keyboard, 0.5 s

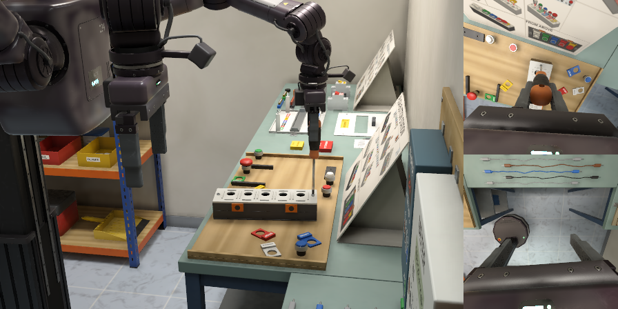R -125 284 742, 0 100 0, -14 0 -99, 110. L 182 479 1392, 0 100 1, -2 1 -100, 31. Base. Camera 711, -1 35 94, 100 4 0

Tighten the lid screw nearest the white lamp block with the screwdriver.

L> d1 s1 q63 x9
